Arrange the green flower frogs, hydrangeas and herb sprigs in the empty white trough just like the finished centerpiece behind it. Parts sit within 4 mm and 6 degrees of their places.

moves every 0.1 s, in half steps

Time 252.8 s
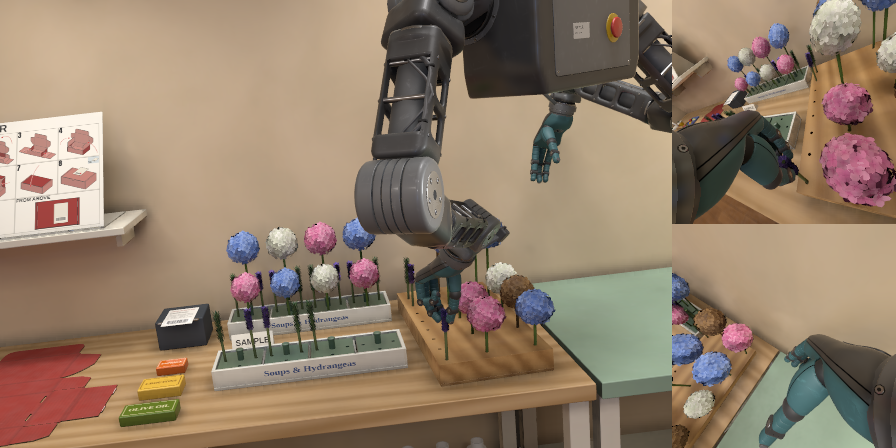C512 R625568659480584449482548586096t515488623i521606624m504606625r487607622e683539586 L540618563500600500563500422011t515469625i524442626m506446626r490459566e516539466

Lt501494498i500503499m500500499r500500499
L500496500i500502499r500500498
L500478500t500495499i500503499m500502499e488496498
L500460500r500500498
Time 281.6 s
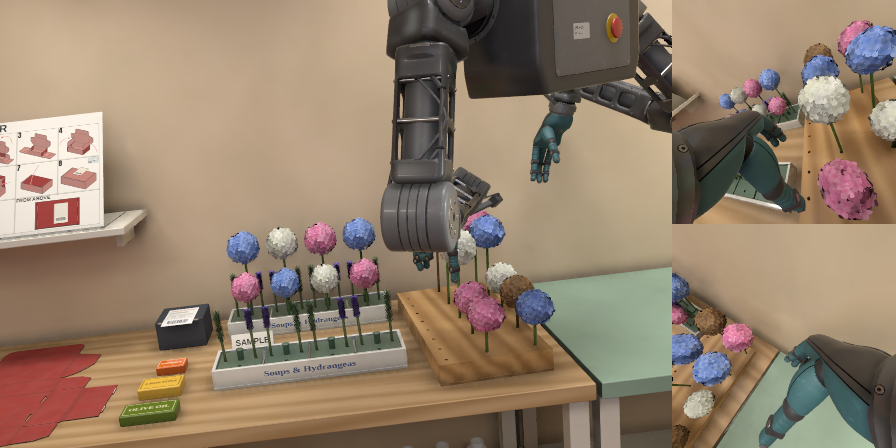C512 R625568659481584449482548586096t515488623i521606624m504606625r487607622e683540586 L546604592496599510555510417083t515502625i524404625m507404625r490459566e524550481

L594490490503464507500e605516515
L583492492503468507500
L560504494503478505500
L533516498501488504500
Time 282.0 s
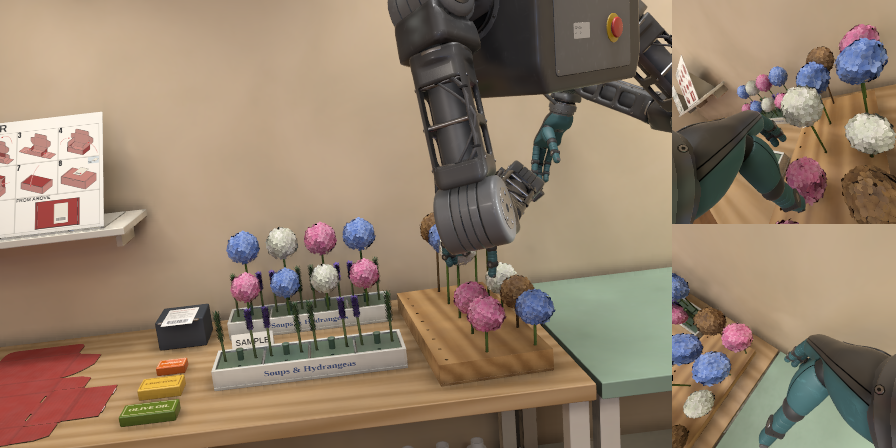C512 R625568659481584449482548586096t515488623i521606624m504606625r487607622e683539586 L562604590490599511570515431083t515502625i524404625m507404625r490459566e544553484

L510516500
L504506501500498500500
hold
hold
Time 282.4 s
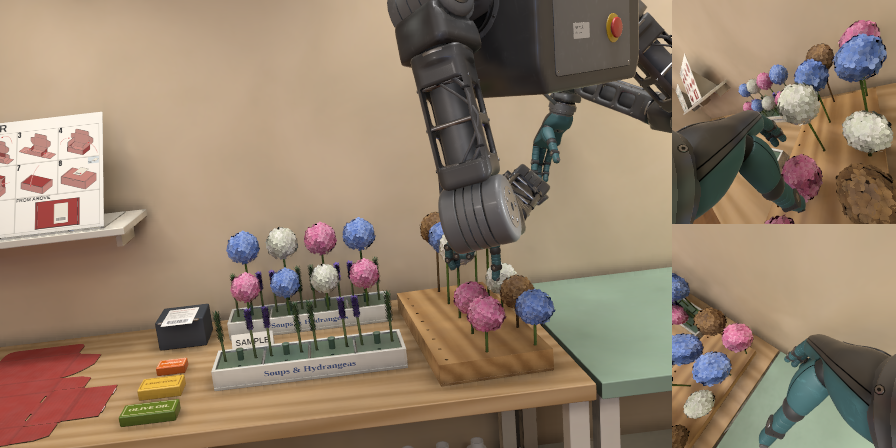C512 R625568659480584449482548586096t515488623i521606624m504606625r487607622e683539586 L563605590489599510572515432083t515502625i524404625m507404625r490459566e546553485

L490524500
L484550501498502500500
L483558503
L489554504
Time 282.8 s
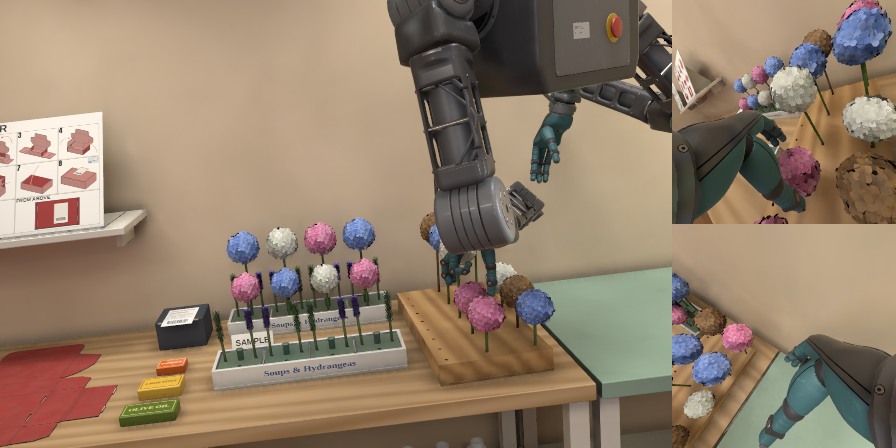C512 R625568659480584449482548586096t515488623i521606624m504606625r487607622e683539586 L560615591489599509571514431083t515502625i524404625m507404625r490459566e544553486

L493552505
L495548505
L497528504
hold
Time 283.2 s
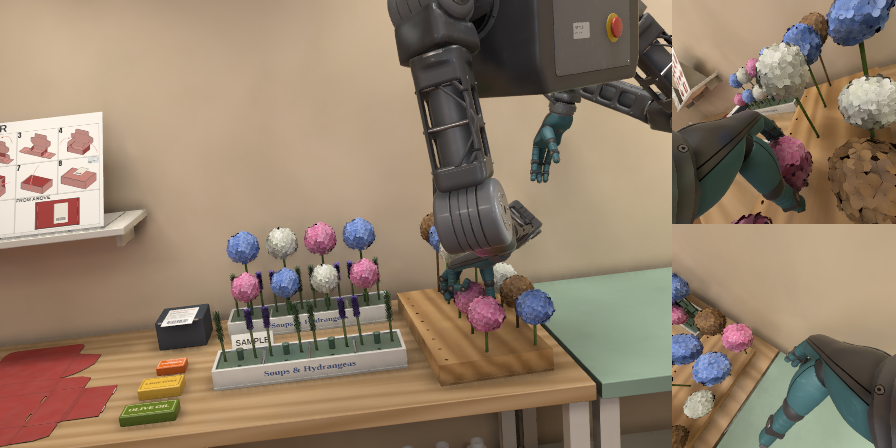C512 R625568659480584449482548586096t515488623i521606624m504606625r487607622e683539586 L559623591489599510571514431083t515502625i524404625m507404625r490459566e544554489

L500500500
hold
Lt500496500i500505500m500505500
hold
Li500505500m500505500
Lt500497500i500505500m500505500
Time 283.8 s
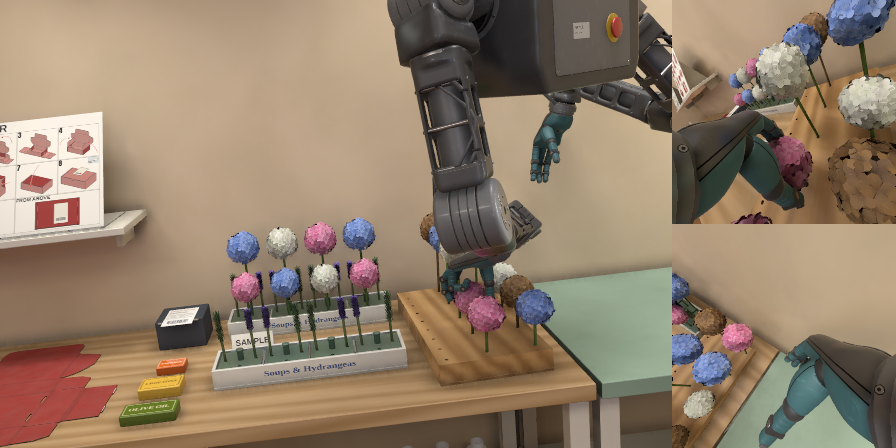C512 R625568659480584449482548586096t515488623i521606624m504606625r487607622e683539586 L559623591489599510571514431074t515498625i524409625m506409625r490459566e544554489

Lt500497500i500505500m500505500
Lt500497500i500505500m500505500
Lt500497500i500505500m500505500
Lt500502500i500501500m500505500
Lm500505500
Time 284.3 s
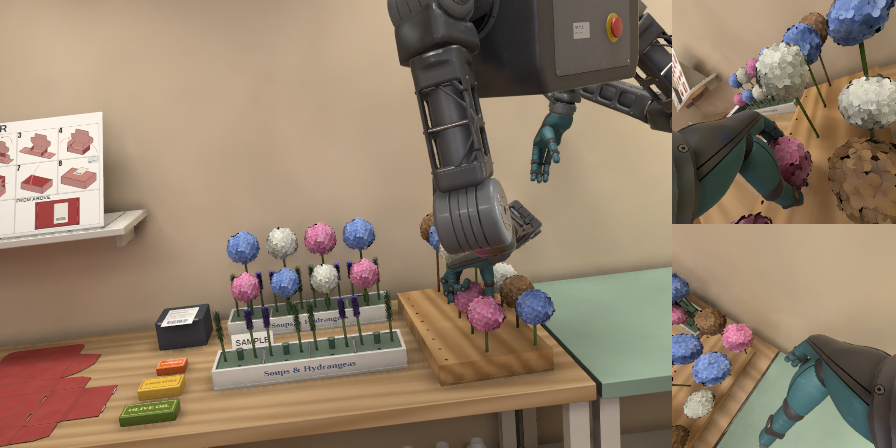C512 R625568659480584449482548586096t515488623i521606624m504606625r487607622e683539586 L559623591489599510571514431067t515497625i524415625m506416625r490459566e544554489

Lt500497500i500501500m500501500
L500496500t500494500i500502500r500500498
L500480500r500500497e493500496
L500460500i500502500
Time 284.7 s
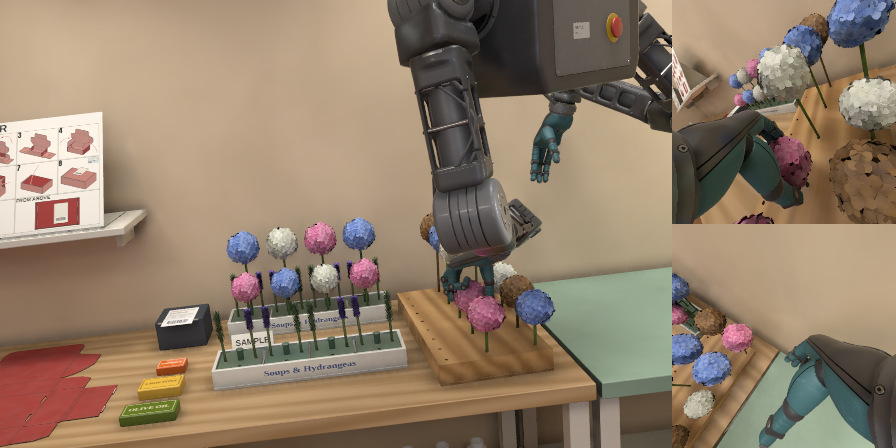C512 R625568659480584449482548586096t515488623i521606624m504606625r487607622e683539586 L559621591490599510571514431065t515496625i524415625m506416626r490459564e544554488

L500446500i500503500m500503499r500500497
L500442498
L492450500t501496500r500499498
L484462501
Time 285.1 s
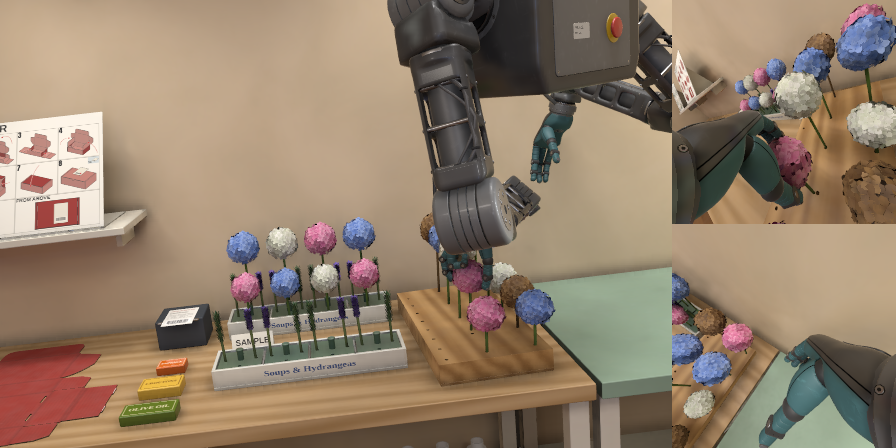C512 R625568659480584449482548586096t515488623i521606624m504606625r487607622e683539586 L559611591490599510571514431064t515496625i524416625m506417625r490459561e544553486

L473472501
L470478498
L478486500
hold
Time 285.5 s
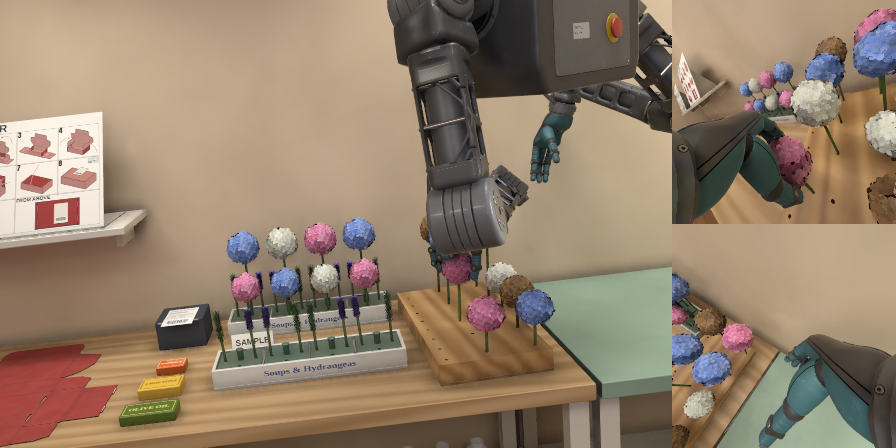C512 R625568659480584449482548586096t515488623i521606624m504606625r487607622e683539586 L553605591489599509571514431064t515495624i524416625m506417625r490458561e541553484

hold
Lt499496500i500503500m500502500
L494500499500498500500
L466496497502492498500e482500497
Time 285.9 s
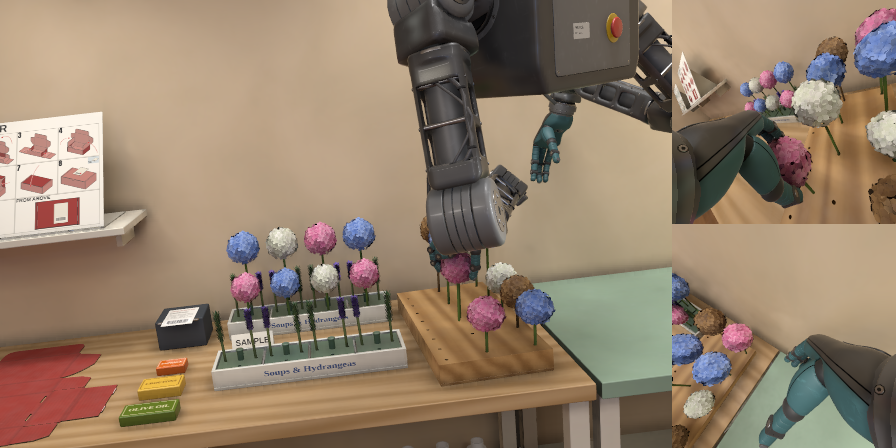C512 R625568659480584449482548586096t515488623i521606624m504606625r487607622e683539586 L552605591489599509571514431063t515494624i524416625m506417625r490458561e541553484

L434494495502486498500
L407492494502482500500
L398492492502478500500
L394494491502476498500t501495500i500503500m500503500
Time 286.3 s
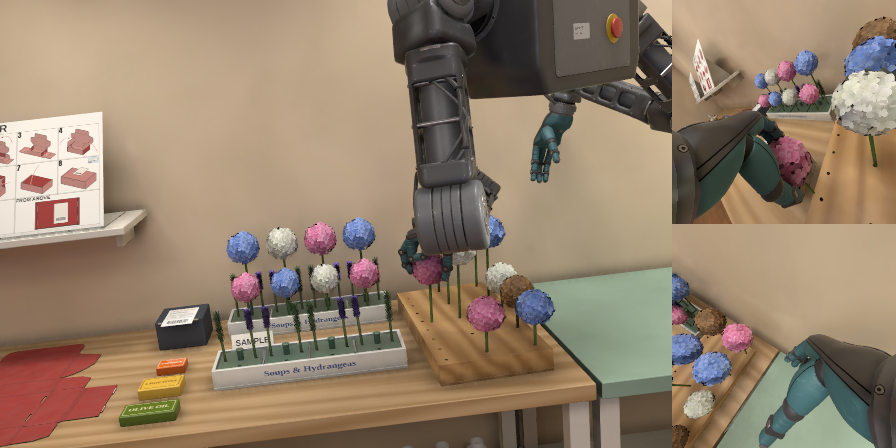C512 R625568659480584449482548586096t515488623i521606624m504606625r487607622e683540586 L538603590489599510578515439062t514494624i524417625m506417625r490458561e535552482

L394494491502476498500e466494495
L393494493502478500500
L393494493502478500500
L396496492502476500500
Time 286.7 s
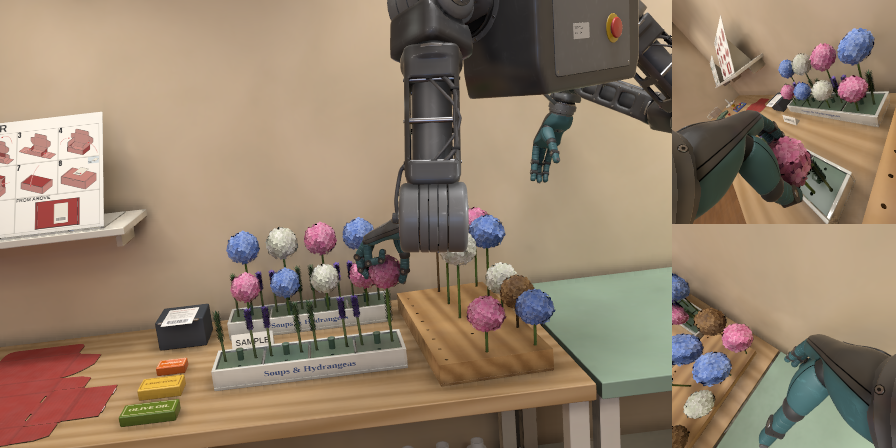C512 R625568659480584449482548586096t515488623i521606624m504606625r487607622e683539586 L512602588488599510589515456061t515494624i524417625m507418625r490458561e528551481

L394494491502476500500
L392494489502478500500e468498508
L392494489500478500500e466498509
L394496489500476498500e471500515
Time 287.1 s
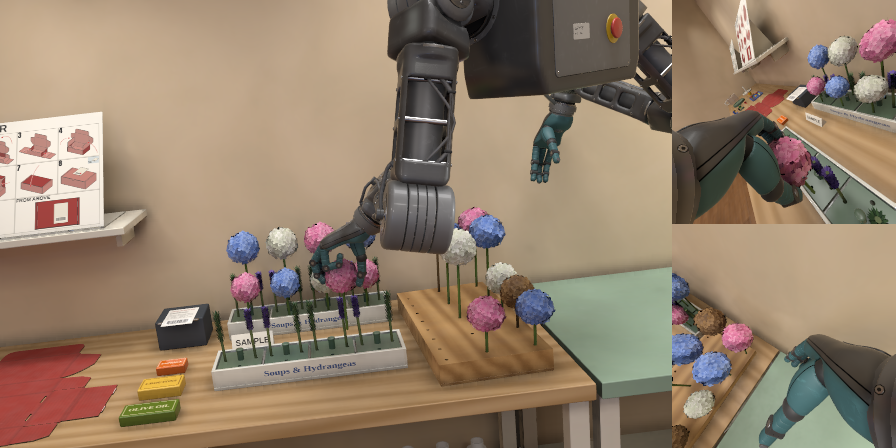C512 R625568658480584449482548586096t515488623i521606624m504606625r487607622e683540586 L489601586487599509595515472061t515493624i524417625m507418625r490458561e522551482

L393500493502476498500e474500519
L393504495502478500500e473502525
L392506499502478500500e471504533
L394508501502478500500e472504539
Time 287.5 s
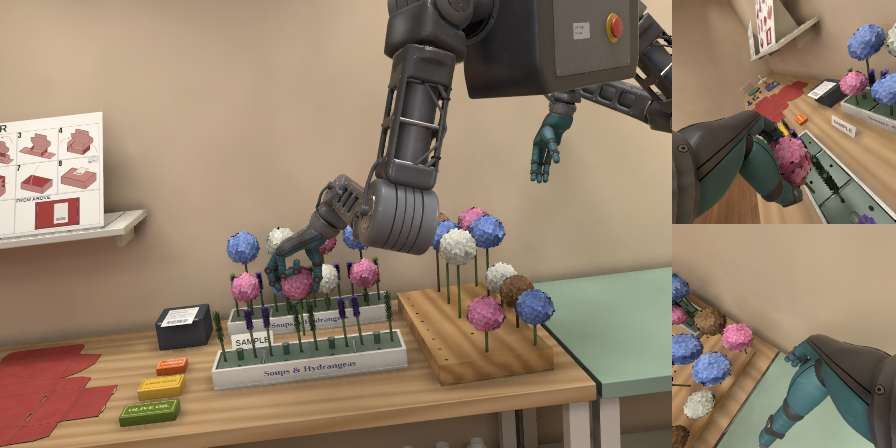C512 R625568659480584449482548586096t515488623i521606624m504606625r487607622e683540586 L469601584487599508598514487060t515493624i524417625m507419625r490458561e516551488

L394508501502478500500e471502543
L394508501502476500500e468500547
L394508501502476498500t500495500i499504500m500502500
L404506501502480498500
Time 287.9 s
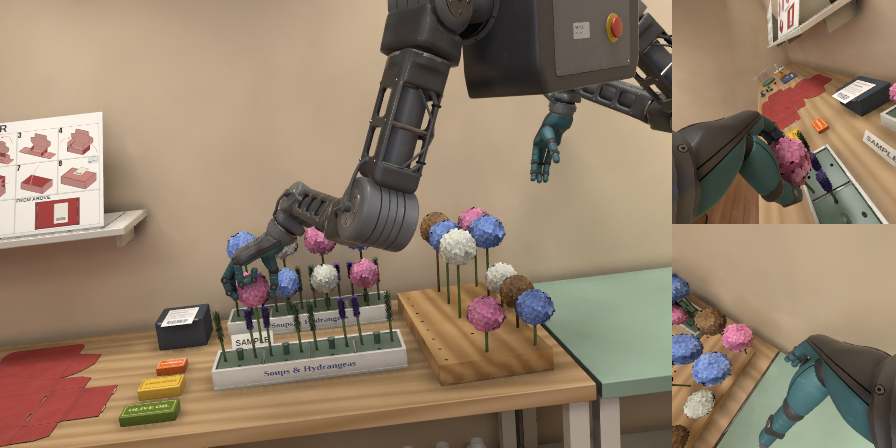C512 R625568659480584449482548586096t515488623i521606624m504606625r487607622e683539586 L446603585486599507599513504060t515493624i524418625m507419625r490458561e509551498

L420508501502484500500
L447516500502490500500
L471522500500494500500
L488516498
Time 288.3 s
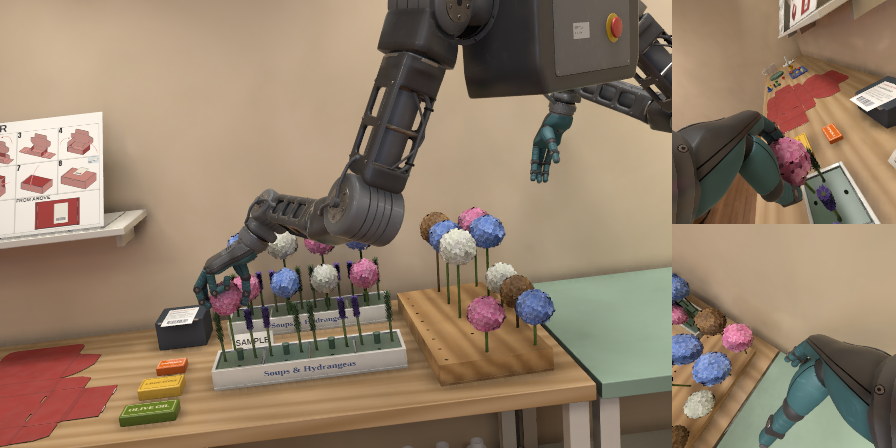C512 R625568659480584449482548586096t515488623i521606624m504606625r487607622e683539586 L430607585487599507598512515059t515493624i523418626m507419625r490458561e505551505

L496506499
hold
hold
L515506495
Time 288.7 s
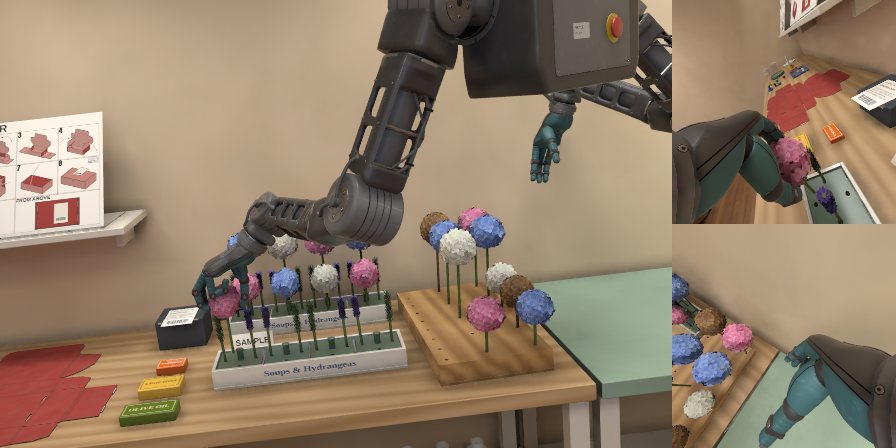C512 R625568659480584449482548586096t515488623i521606624m504606625r487607622e683539586 L430607585486599507598512515059t515493624i523419626m507419625r490458561e505551505

L527514489
L518520489
L501520494
L493520496
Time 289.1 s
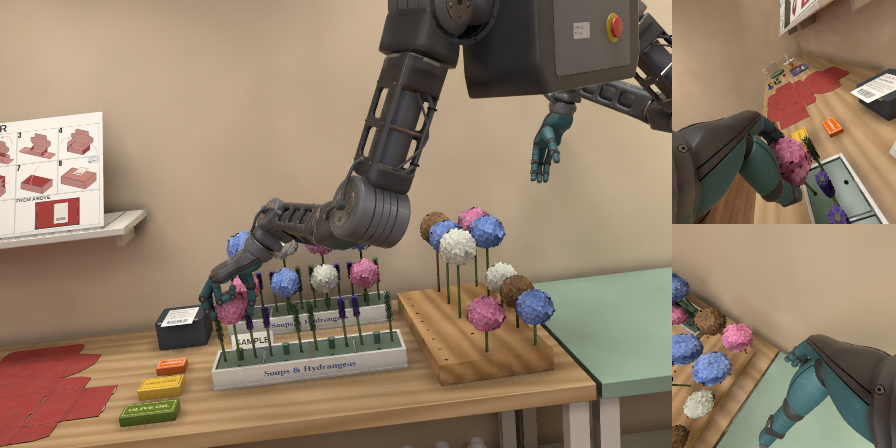C512 R625568659480584449482548586096t515488623i521606624m504606625r487607622e683539586 L433611583486599507598513515059t515493624i523419626m507419625r490458561e508551503

L495520497
L496520497
L496516499
L498510500
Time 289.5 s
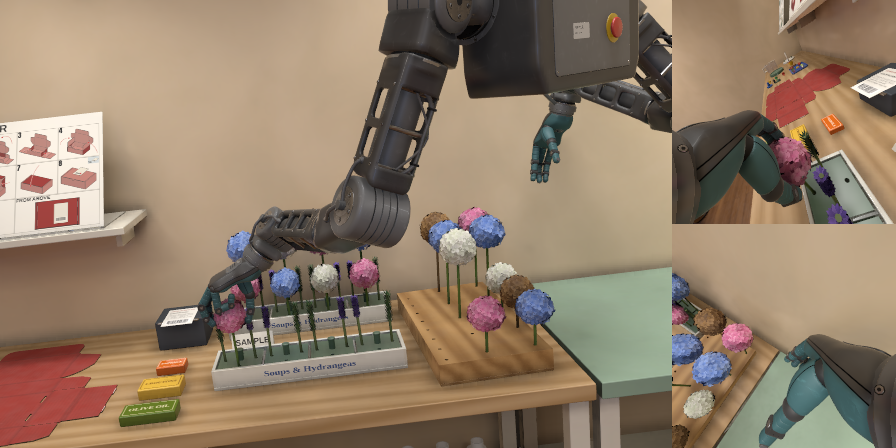C512 R625568659480584449482548586096t515488623i521606624m504606625r487607622e683539586 L432615582487599507598512515059t515493624i523419626m507419625r490458561e508551504

hold
hold
hold
L500514502500500502500
L499526506498500502500
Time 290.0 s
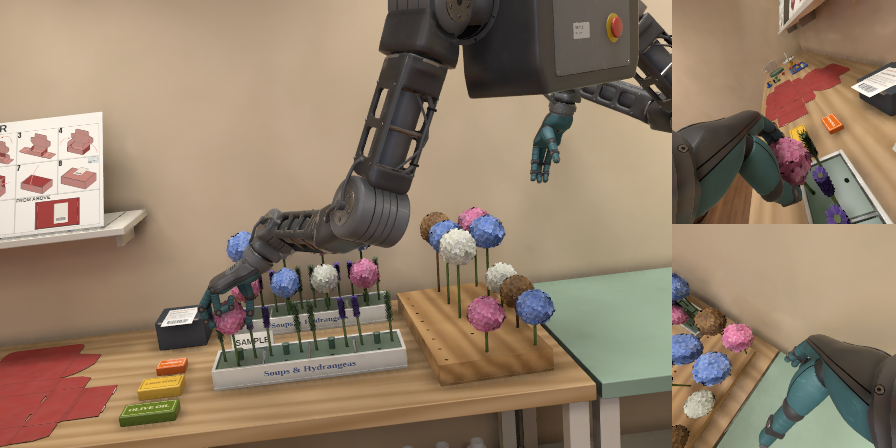C512 R625568659480584449482548586096t515488623i521606624m504606625r487607622e683539586 L432617582486599507598513515058t515492624i523419626m507420625r490458561e508552505

L498532508496500501500t500495500i501503500m500503500
L498530508
L497518504
L500506500500500502500
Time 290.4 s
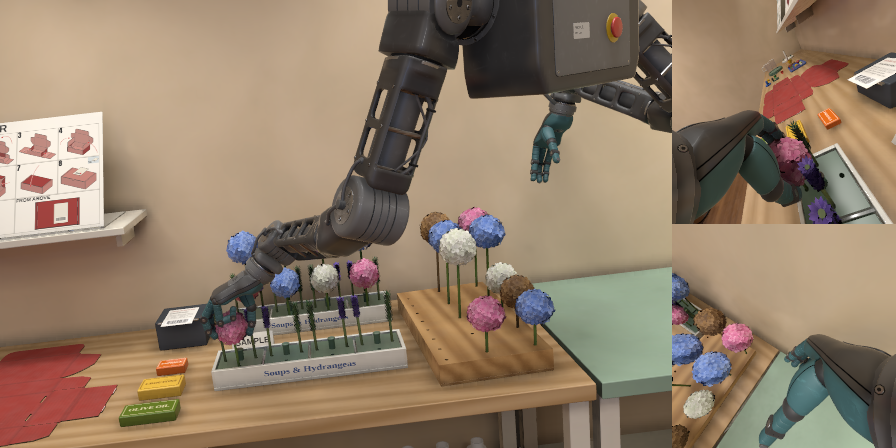C512 R625568659480584449482548586096t515488623i521606624m504606625r487607622e683539586 L431622584486599505598514515057t515492624i524420626m507421626r490458561e508552509

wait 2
Lt500496500i499502500m500501500
Lt500499500i500501500
Lt500501500i500499500m500499500
Lt500503500i500497500m500497500
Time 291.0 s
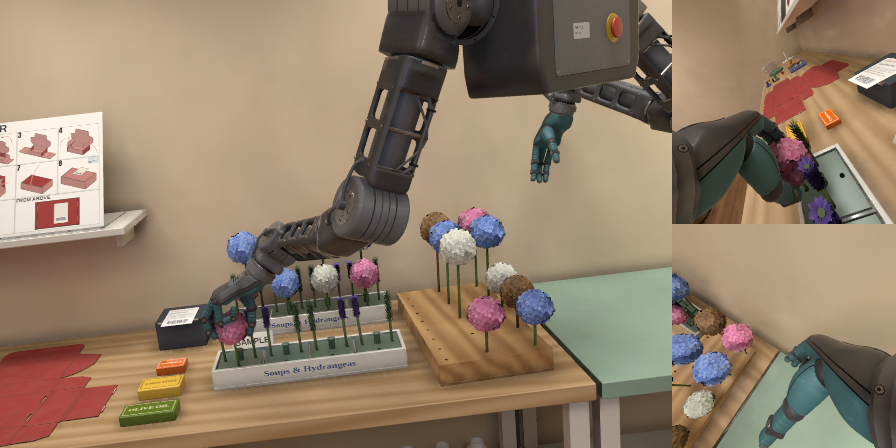C512 R625568659480584449482548586096t515488623i521606624m504606625r487607622e683539586 L431622584485599505598514514058t515493624i524420626m507421626r490458561e508552509

Lt500505500i500494500m500494500
Lt500516500i500482500m500481500r500501502
Lt500514500i500482500m500481500r500501504
Lt500508500r500501504
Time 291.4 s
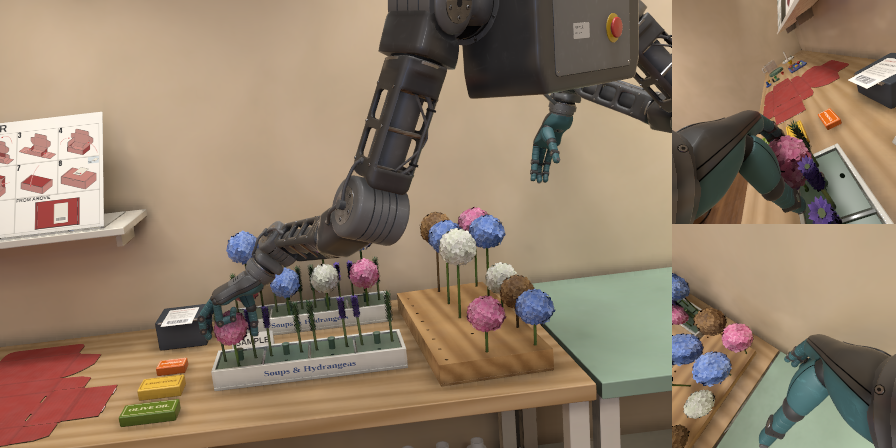C512 R625568659480584449482548586096t515488623i521606624m504606625r487607622e683539586 L431622584485599505598514514089t515507624i524402626m507404626r490459563e508552509

Lr500500503
hold
L500496500r500500501e493498496
L504474499i500501500
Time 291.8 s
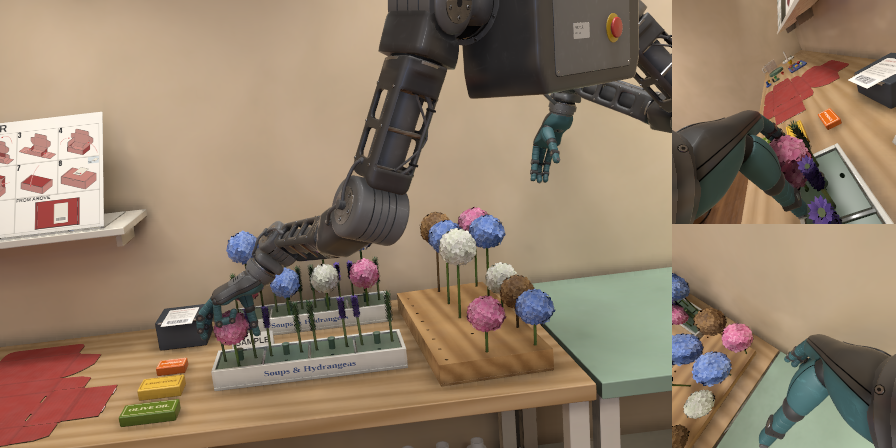C512 R625568659480584449482548586096t515488623i521606624m504606625r487607622e683539586 L432622584485599505598514514094t515507624i524399626m507399626r490459565e508552509

L507450497
L509442498
L506448499
L504470499
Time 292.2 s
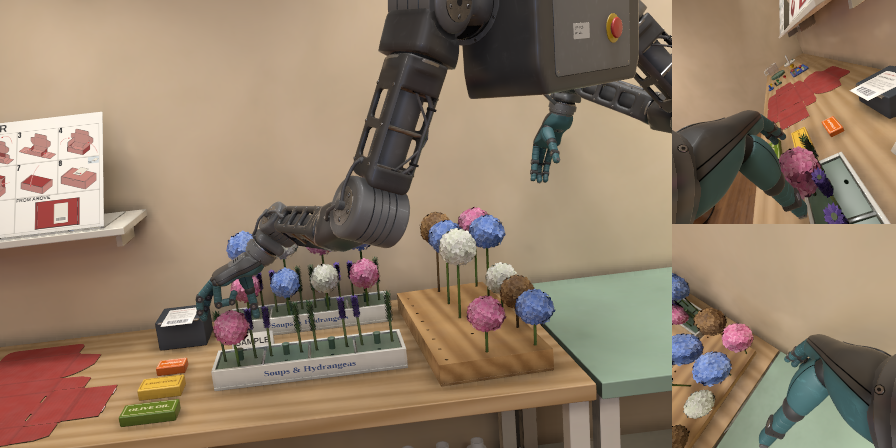C512 R625568659480584449482548586096t515488623i521606624m504606625r487607622e683539586 L433611583485599505598515515093t515507624i524400626m507399626r490460566e508552504

hold
hold
hold
L531486498498514500500t500496500i500504500m500504500
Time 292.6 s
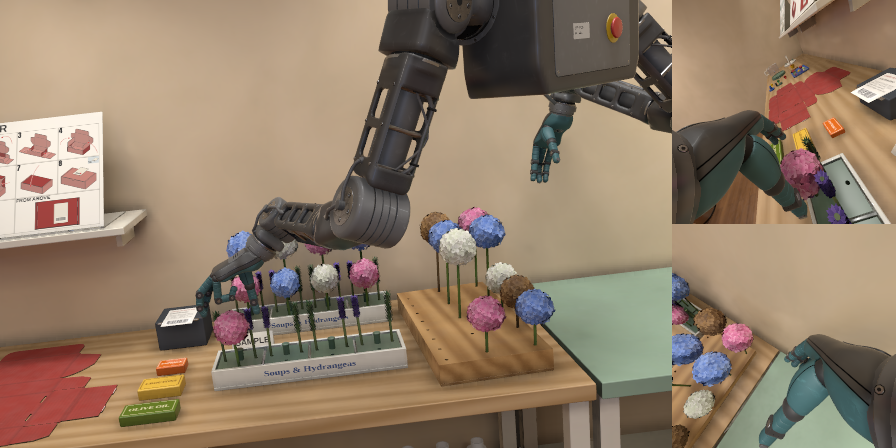C512 R625568659480584449482548586096t515488623i521606624m504606625r487607622e683540586 L433610583485599505598514515093t515507624i524400626m507399626r490460566e508551504

L562474494498528500500
L582472490496536499500t500496500m500504500e508488426
L583472494496538499500i500499500m500501500
L585474494498540500500t500496501i500501500m500502500r500500498
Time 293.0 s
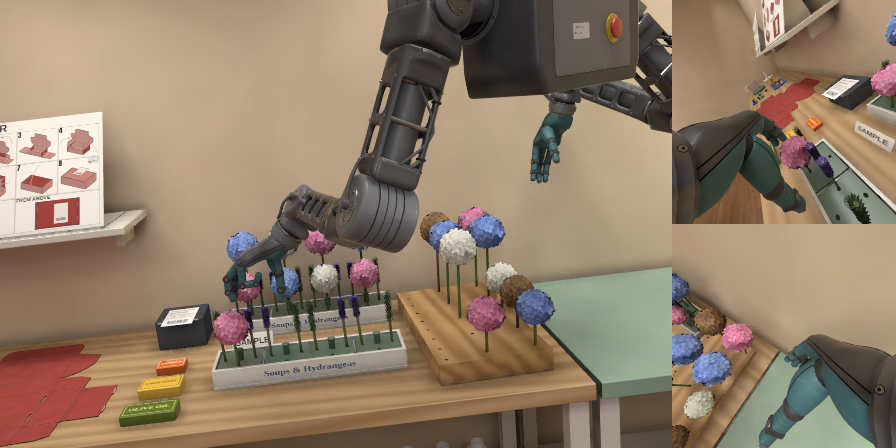C512 R625568659480584449482548586096t515488623i521606624m504606625r487607622e683540586 L448604582486599506598515490085t515503625i524403626m507403626r490460566e510549490

L587478493498540498500t500499500i499500500m500501500r499500500
L587484493496540497500t500497500i500501500m500502500r500500498
L587492493496540499500r500500498
L589500491498538500500t500502500i500499500m500500499r500500501e496472450
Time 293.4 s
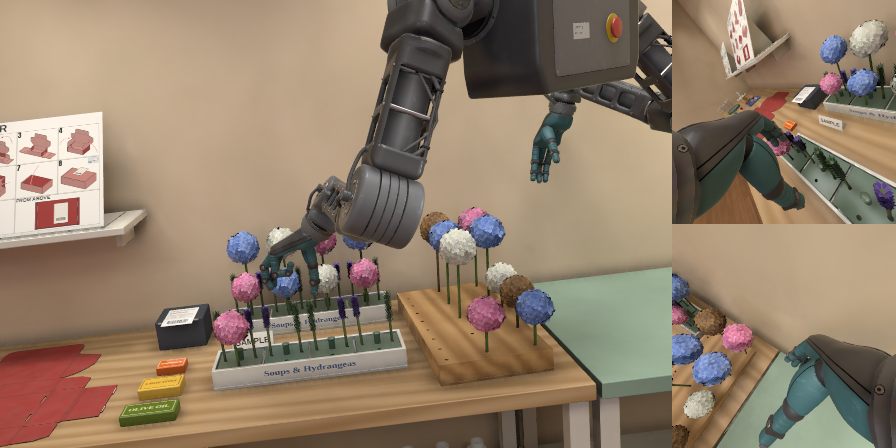C512 R625568659480584449482548586096t515488623i521606624m504606625r487607622e683540586 L470601580488599507590514458080t515499625i524404626m507405626r490460563e511544477

L589504491498538500500i500500499m500499500
L587506491496540499500
L589506491496540499500
L589504491498538498500
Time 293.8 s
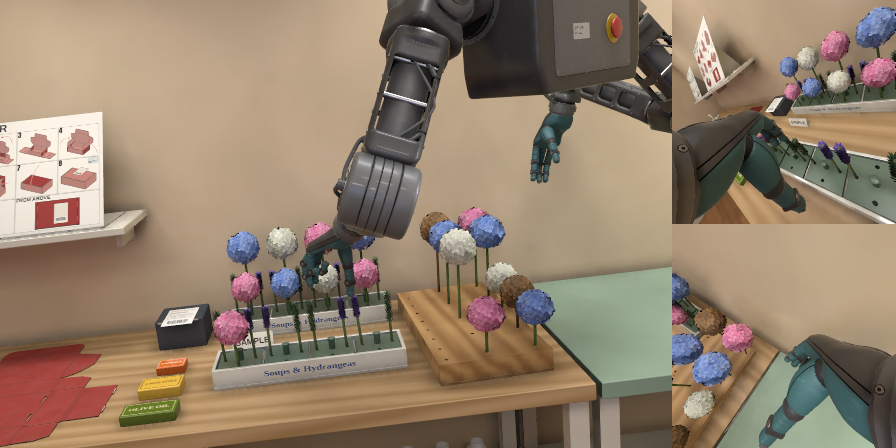C512 R625568659480584449482548586096t515488623i521606624m504606625r487607622e683540586 L487602579490599508576512436084t515503625i524404625m507404626r490460566e510539469

L589504491498538498500
L587504491496538499500
L587502491496540499500e486482487
L589502491496540499500e484484491
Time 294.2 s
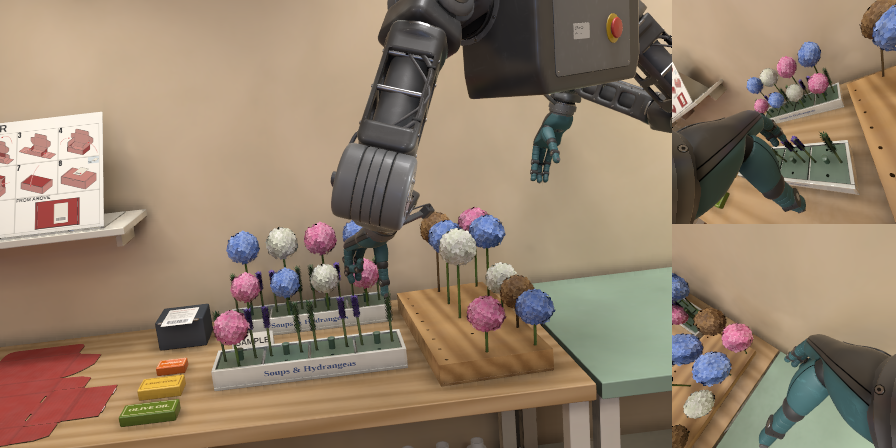C512 R625568659480584449482548586096t515488623i521606624m504606625r487607622e683540586 L508602576493599508552510415084t515503625i524404625m507404626r490460566e508535464

L589502491498538500500
L589502491498538500500
L589502491496538497500
L587500491496540497500
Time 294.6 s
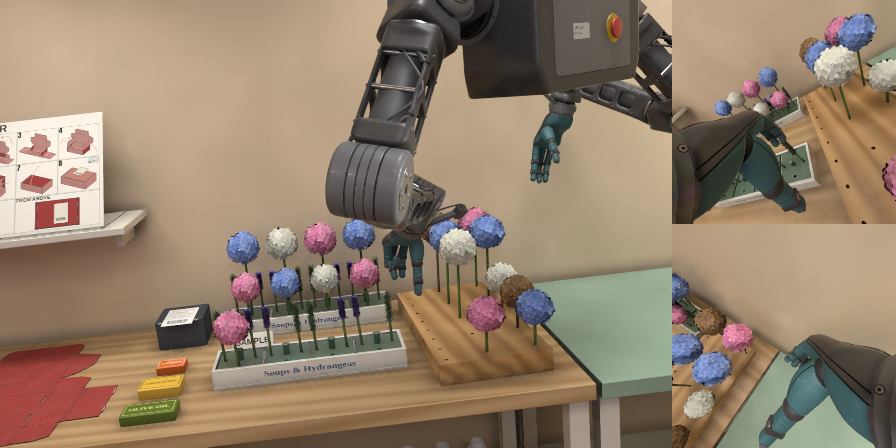C512 R625568659480584449482548586096t515488623i521606624m504606625r487607622e683540586 L528603575495600507526508404084t515503625i524404625m507404626r490460566e507534464

L587500491496540499500
L589498491496538499500
L591498494496538499500
L589500493496540499500
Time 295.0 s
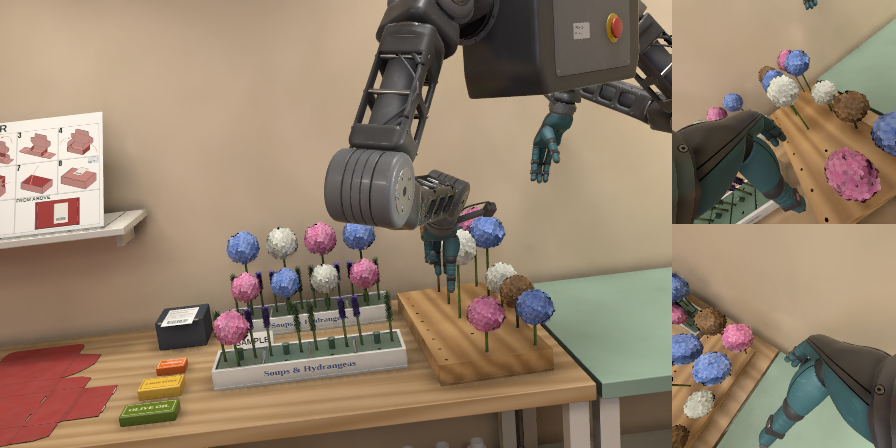C512 R625568659481584449482548586096t515488623i521606624m504606625r487607622e683540586 L547603573497600505497505400084t515503625i524404625m507404626r490460566e507536466

L589500491496540497500
L587498491496538497500
L589498491496538499500
L589498493498538500500e505526538
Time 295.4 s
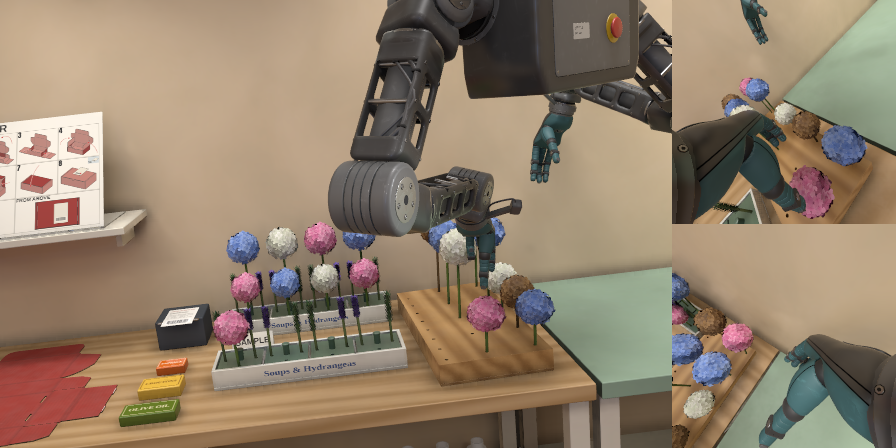C512 R625568659481584449482548586096t515488623i521606624m504606625r487607622e683540586 L567603571498600503468502405084t515503625i524404625m507404626r490460566e508540471

L589498493498538498500
L585500492496538499500
L581502494496536499500
L558510495496526499500
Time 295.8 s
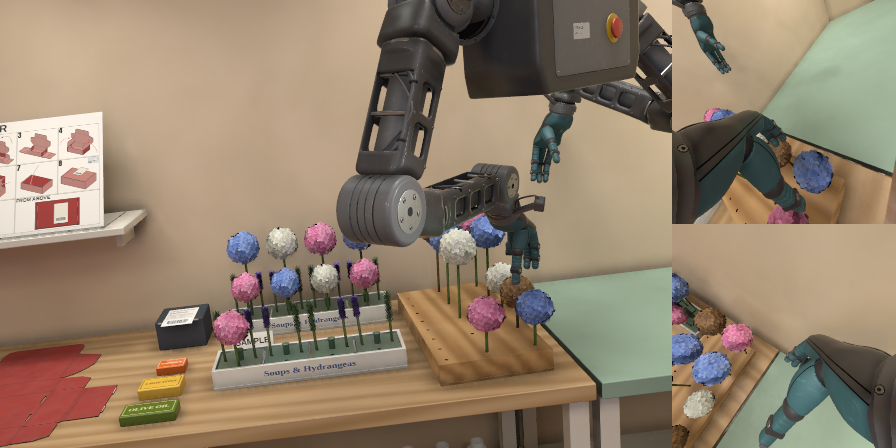C512 R625568659481584449482548586096t515488623i521606624m504606625r487607622e683540586 L584603569499600501444500417084t515503625i524404625m507404626r490460566e511546480

L533520496498514498500
L515514497498506498500
L504504499
L500500502500500500500
hold
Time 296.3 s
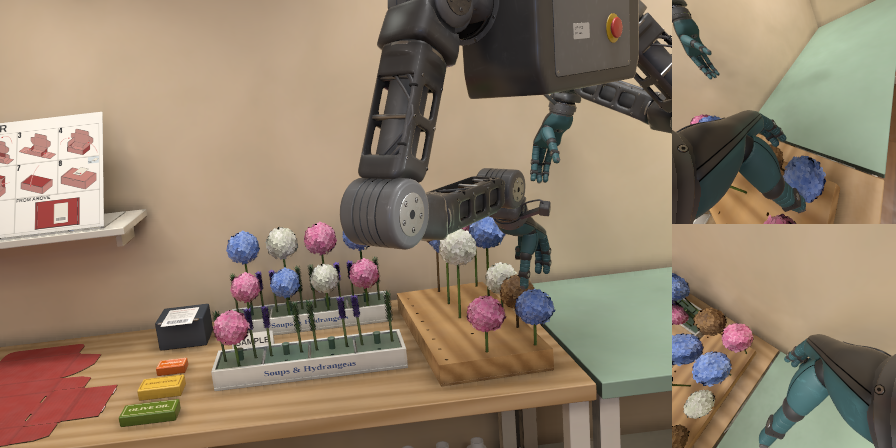C512 R625568659480584449482548586096t515488623i521606624m504606625r487607622e683540586 L587605569499600500440500420084t515503625i524404625m507404626r490460566e512548483

L500504500
L496526499
L495548497
L494556499
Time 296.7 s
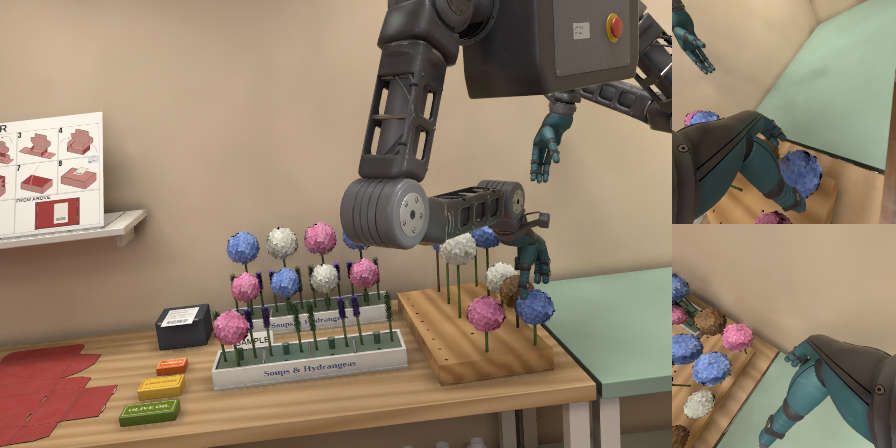C512 R625568659480584449482548586096t515488623i521606624m504606625r487607622e683540586 L586612569499600500440500420084t515503625i524404625m507404626r490460566e512548483

L498556500
L500552500
L500546500
L498528500
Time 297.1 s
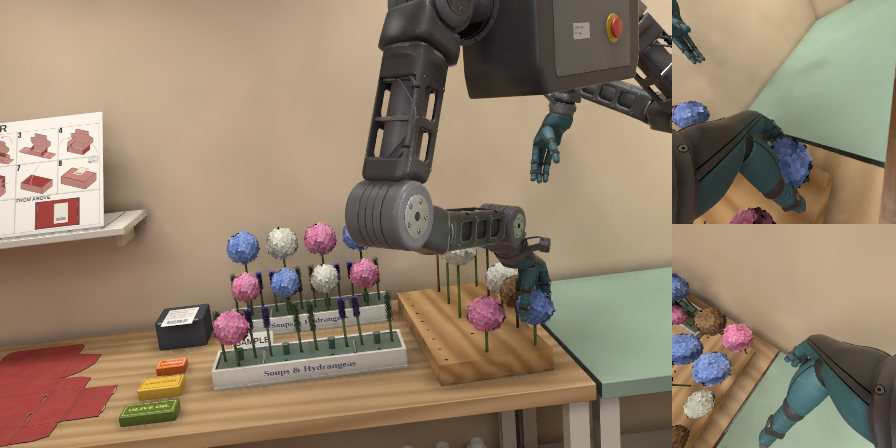C512 R625568659480584449482548586096t515488623i521606624m504606625r487607622e683540586 L586623569499600500440500420084t515503625i524404625m507404626r490460566e514549484

hold
hold
hold
Lt500497500i500507501m500504500
hold
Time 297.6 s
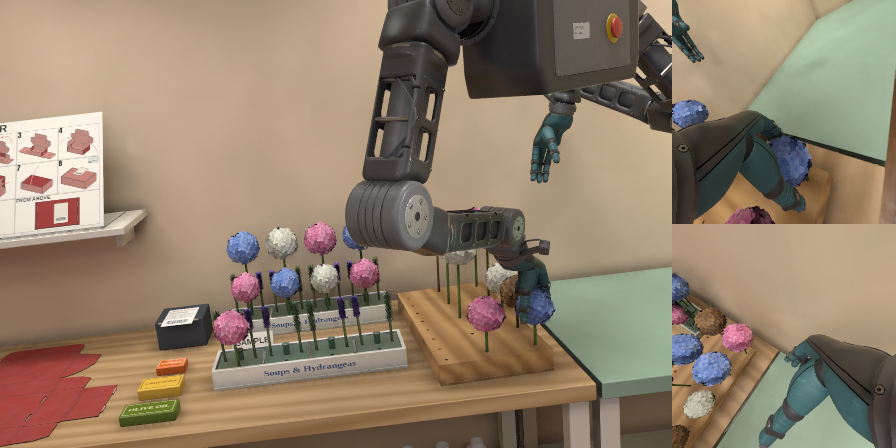C512 R625568659480584449482548586096t515488623i521606624m504606625r487607622e683540586 L586623569499600500440500420080t515501625i524407625m507406626r490460566e514549485

Li500506500m500505499
Lt500498500i500504500m500505500
Li500504500m500505500
Lt500498499i500505500m500505500
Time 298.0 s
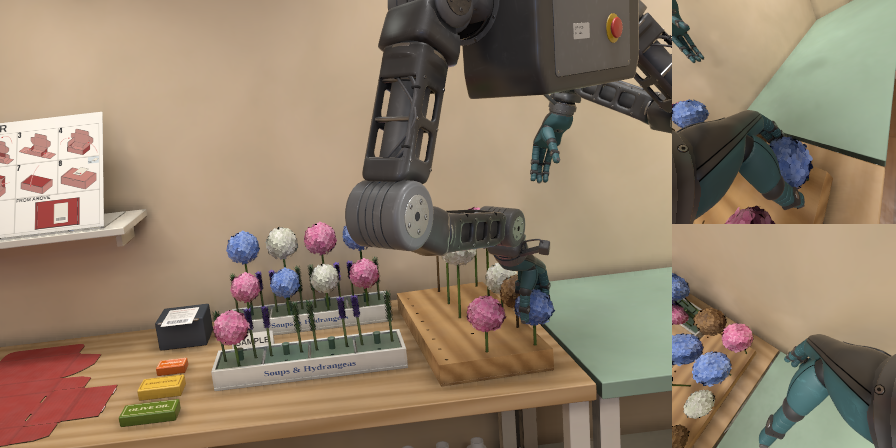C512 R625568659480584449482548586096t515488623i521606624m504606625r487607622e683540586 L586623569499600500440500420071t515498625i524413626m506412625r490460566e514549485

Li500504500m500505500
Lt500497500i500504500m500505500
Lt500501500i500499500m500505500
Lm500505500
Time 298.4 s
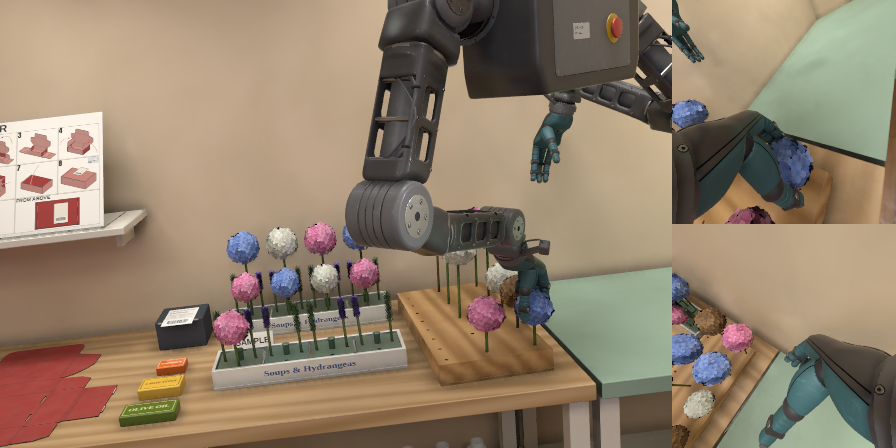C512 R625568659480584449482548586096t515488623i521606624m504606625r487607622e683540586 L586623569499600501440500420068t515499624i524415626m506417625r490460566e514549485

Lt500496500i500501500m500501500
Lt500492501i500503500r500500498
L500498500r500500497
L500480500m500502500
